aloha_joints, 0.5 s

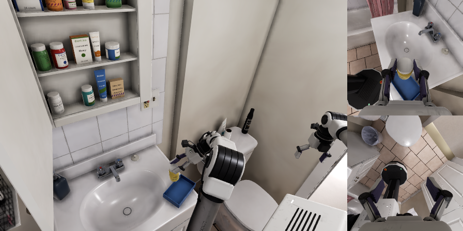R joints 156 0 71 0 -85 0, 564 -249 1193, 0 0 -100, 0 -100 0, 96. L joints 157 -11 103 -35 -80 130, 452 339 1106, -29 70 -65, 92 39 0, 40. Torso joints 565. Camera -179 289 1867, 80 10 -60, 17 -98 7
[2.739, -0.185, 1.796, -0.604, -1.401, 2.260, 0.42, 2.730, 0.000, 1.248, -0.001, -1.482, 0.000, 1.00, 0.565]

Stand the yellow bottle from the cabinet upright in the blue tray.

[2.596, -0.279, 1.818, -0.475, -1.306, 2.390, 0.32, 2.731, 0.000, 1.250, 0.000, -1.482, 0.000, 1.00, 0.565]
